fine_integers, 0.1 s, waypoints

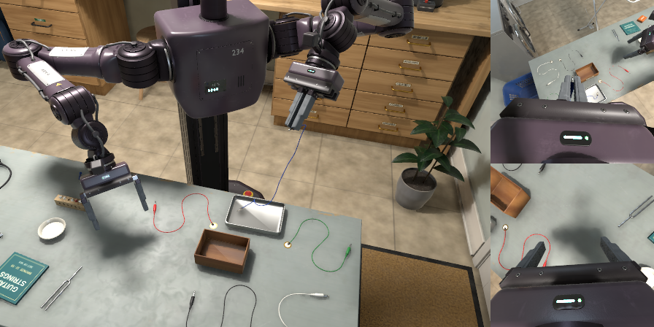R 353 -372 79, 54 7 -84, 7 -100 -4, 110. L 482 11 344, 41 -63 -66, -90 -40 -17, 7. Camera 1008 -346 823, -65 31 -69, 41 91 2
35312,-37209,7910,-29554,-815,-8646,11000,48233,1138,34362,21304,-15061,11011,667

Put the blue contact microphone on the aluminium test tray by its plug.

35343,-37183,7861,-29564,-818,-8658,11000,49217,2431,30409,21324,-15187,10949,36
